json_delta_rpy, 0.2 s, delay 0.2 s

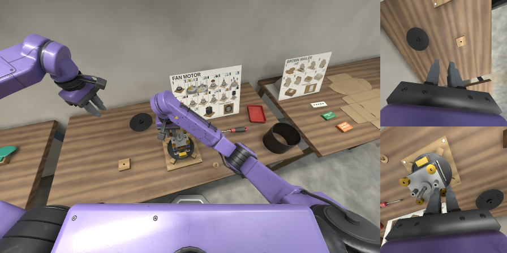R 432 91 167, -1 0 -100, -4 100 0, 17. L 442 348 327, 0 -1 -100, -97 26 0, 23. Base. Head 0 57. Camera 119 1 719, 54 0 -84, 0 -100 0

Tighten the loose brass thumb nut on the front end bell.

{"right": {"position": {"x": 0.2, "y": -0.4, "z": 0.0}, "rotation": {"roll": -0.1, "pitch": 0.0, "yaw": -0.2}, "grip": 0.34}}
